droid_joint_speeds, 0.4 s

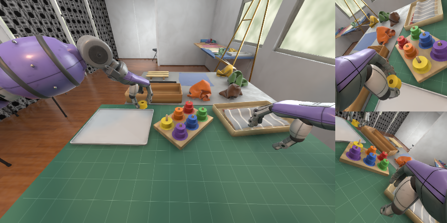R joints 113 99 -62 139 -96 53 -155, 433 -274 122, 16 7 -98, 92 36 18, 60, tips 15 9 125, 21 84 125, 4 84 125, -13 85 122. L joints 130 44 -80 95 89 -65 6, 601 101 116, 0 0 -100, -70 72 0, 28, tips 15 -24 125, 24 -66 125, 6 -67 125, -10 -43 56. Torso joints 247. Base. Head 0 37. Camera 219 0 362, 80 0 -60, 0 -100 0

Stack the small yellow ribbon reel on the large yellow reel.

[0.00, 0.00, 0.01, 0.00, 0.01, 0.01, 0.00, 0.38, 0.000, 0.000, 0.000, 0.000, 0.000, 0.000, 0.000, 0.000, 0.000, 0.000, 0.000, 0.000, 0.08, -0.26, -0.10, 0.14, -0.18, 0.03, 0.45, 0.86, 0.000, 0.000, 0.000, 0.000, 0.000, 0.000, 0.000, 0.000, 0.000, 0.000, 0.000, 0.000, -0.002, 0.000, 0.000, 0.000, 0.00, 0.00]
